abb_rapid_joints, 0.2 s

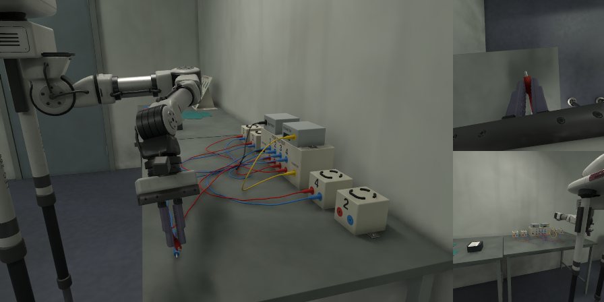R joints -6 94 97 120 -74 -61 -37, 507 -430 915, 7 -42 -90, -99 -15 0, 11. Torso joints 669. Base. Camera 471 -944 1239, 25 93 -29, 97 -26 -1
MoveAbsJ [-6.5,93.6,97.2,120.0,-74.4,-61.0,-37.0], vmax, fine, tool0;
g_MoveTo 10.7;
Set_torso [669.0];
Set_base [0.0,0.0,0.0];

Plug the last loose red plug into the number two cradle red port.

MoveAbsJ [-9.7,94.8,96.5,117.8,-74.5,-62.4,-42.0], vmax, fine, tool0;
g_MoveTo 0.0;
Set_torso [670.9];
Set_base [0.1,0.0,0.0];
